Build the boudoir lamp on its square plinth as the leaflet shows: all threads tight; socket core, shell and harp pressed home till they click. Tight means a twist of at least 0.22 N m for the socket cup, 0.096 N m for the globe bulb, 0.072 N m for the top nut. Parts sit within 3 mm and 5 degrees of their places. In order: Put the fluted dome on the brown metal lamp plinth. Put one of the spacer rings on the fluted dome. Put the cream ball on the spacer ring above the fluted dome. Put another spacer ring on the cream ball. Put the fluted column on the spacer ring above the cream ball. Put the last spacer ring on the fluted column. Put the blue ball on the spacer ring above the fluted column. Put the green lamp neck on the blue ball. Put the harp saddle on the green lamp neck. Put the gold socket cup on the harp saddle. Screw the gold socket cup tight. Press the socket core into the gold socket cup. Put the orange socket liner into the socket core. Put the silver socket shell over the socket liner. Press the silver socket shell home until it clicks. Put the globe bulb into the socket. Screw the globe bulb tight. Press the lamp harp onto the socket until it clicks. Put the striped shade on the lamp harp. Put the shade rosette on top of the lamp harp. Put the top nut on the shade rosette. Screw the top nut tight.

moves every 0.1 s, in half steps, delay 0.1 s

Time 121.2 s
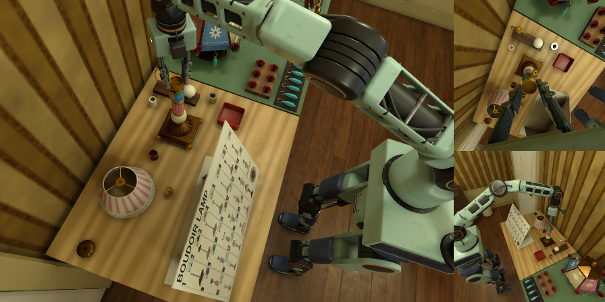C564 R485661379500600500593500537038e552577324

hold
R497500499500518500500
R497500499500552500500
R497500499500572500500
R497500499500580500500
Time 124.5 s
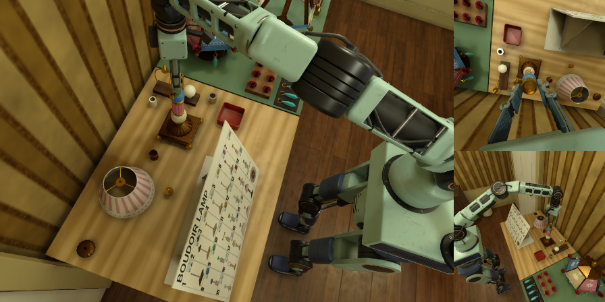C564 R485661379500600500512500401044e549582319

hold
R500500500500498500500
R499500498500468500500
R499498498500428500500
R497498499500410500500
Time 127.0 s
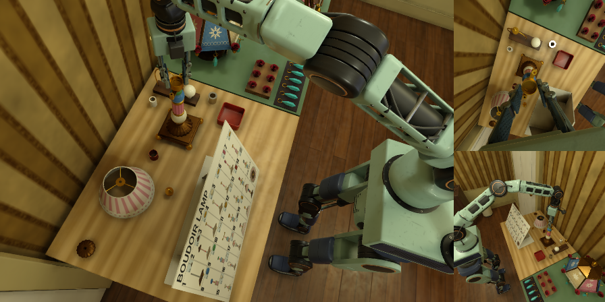C564 R485661379500600500599500517038e553577325

R497500499500580500500e494510485
R496500497500552500500
R496500497500522500500
hold
hold
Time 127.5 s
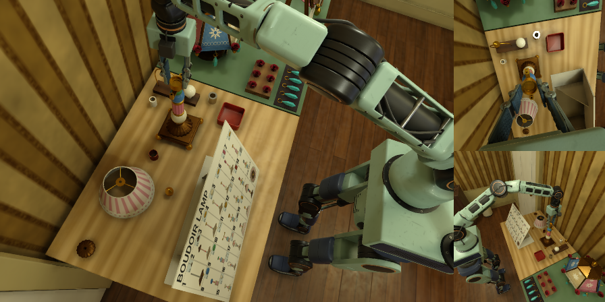C564 R485661379500600500597500477038e551578323

R496500497500534500500
R496500497502568499500
R496500497502580499500
R496500497500574500500
R496500497500548500500
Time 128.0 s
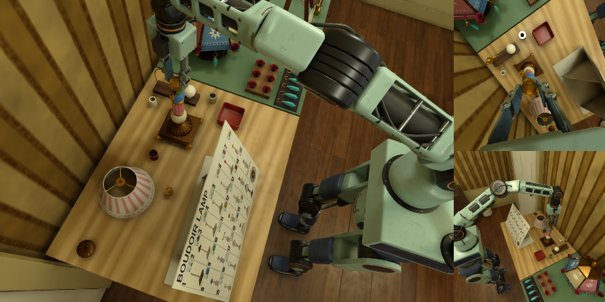C564 R485661379500600500576500435038e551579322

hold
hold
hold
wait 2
R496500497500518500500
R497500499500550500500
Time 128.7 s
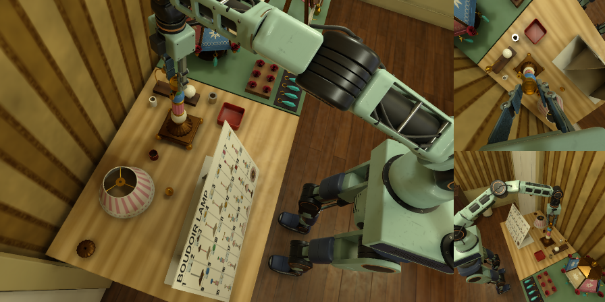C564 R485661379501600500565500424038e550580321

R497500499500574500500
R495500498500580500500
R495500498500562500500e494514490
R495500498501530502500
hold
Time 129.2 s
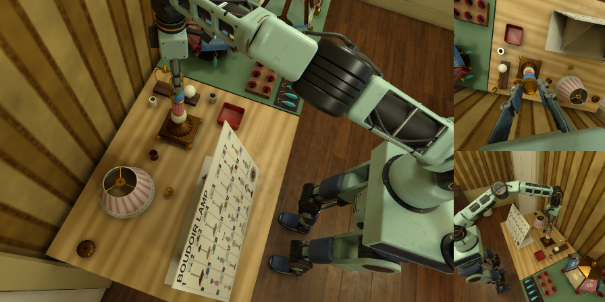C564 R485661379500600500512500401038e549582319

hold
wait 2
R496500500501500502510
R496500500501500502509
hold
R500498500500500500500
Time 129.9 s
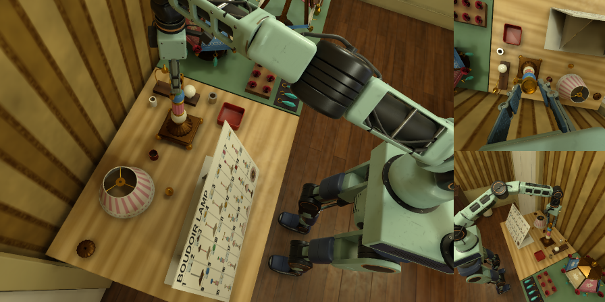C564 R484661379500600500512500401047e549582319

R500498500500494500500
R500500500500460500500
R501502502500422500500
R500500500498406501500
R500498500498404501500
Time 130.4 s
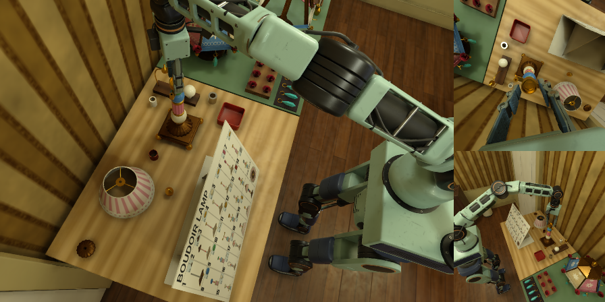C564 R484661379500600500541500409047e550581320

R500500500500404500500
R500500500500402500500
R500500500500404500500
R502500499498406501500e505492504
R502500499498404501500
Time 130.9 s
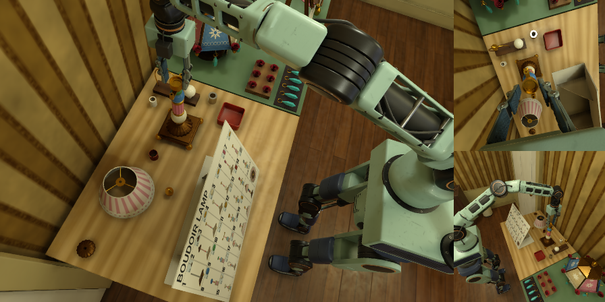C564 R484660379500600500597500477047e552578323

R500500500500412500500
R500500500500444500500
R500500500500480500500
hold
R500500500500500500473
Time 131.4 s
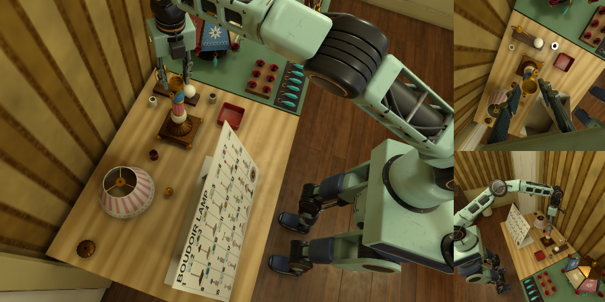C564 R484661379500600500593500538047e553577325

hold
hold
hold
hold
hold
